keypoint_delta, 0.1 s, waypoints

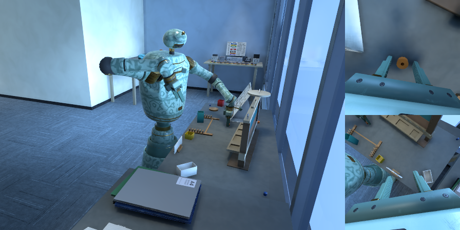R 47 362 1242, 42 88 22, 45 1 -89, 56. L 468 730 1769, 0 100 0, -32 0 -95, 55. Base. Camera 744, 1 35 94, 100 -2 0

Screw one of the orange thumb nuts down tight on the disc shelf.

R500500500 L500500500517500551482500449 B500500500
